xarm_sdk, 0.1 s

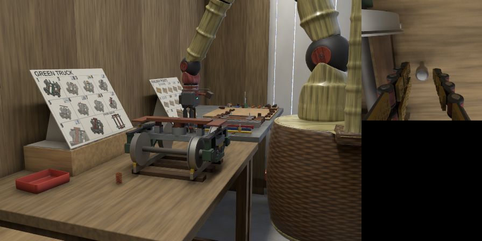R 532 -187 84, -1 1 -100, 0 -100 -1, 36. Base. Camera 62 1103 364, 37 -92 -16, -93 -37 -1
arm.set_servo_cartesian([531.6, -186.7, 84.2, -179.7, 0.4, -0.1])
arm.set_gripper_position(231)
base.move(0.0, 0.0, 0.0)

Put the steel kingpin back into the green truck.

arm.set_servo_cartesian([531.6, -186.9, 75.3, -179.8, 0.2, -0.1])
